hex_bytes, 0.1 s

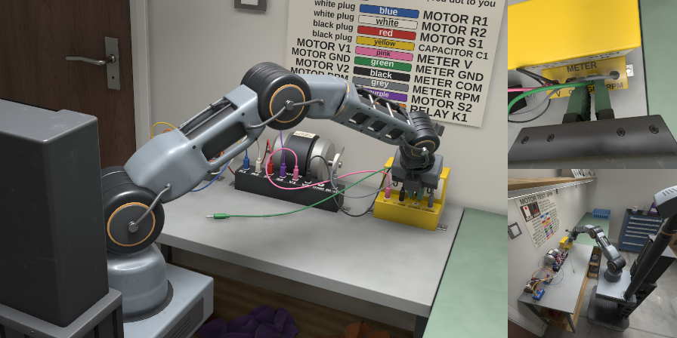R 377 603 1262, 22 85 48, 91 -1 -41, 10. Base. Camera 1492, 1 41 91, 100 -3 0

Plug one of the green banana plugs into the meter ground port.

8027F880F800800800FFF800800800
